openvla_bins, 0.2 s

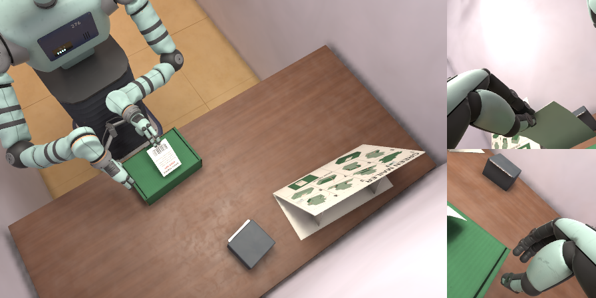R -310 92 1146, 9 26 96, 62 74 -26, 25, tips 13 20 104, 18 58 105, 4 59 105. L -226 -17 1170, 53 80 29, -51 3 86, 0, tips 13 -34 104, 17 -41 105, 4 -44 104. Base. Camera 2051, 3 -37 -93

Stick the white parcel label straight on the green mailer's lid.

145 138 121 128 128 126 81 128 128 128 128 128 128 128 128 128 114 140 124 124 123 125 0 128 128 128 128 128 128 128 128 128 128 128 128
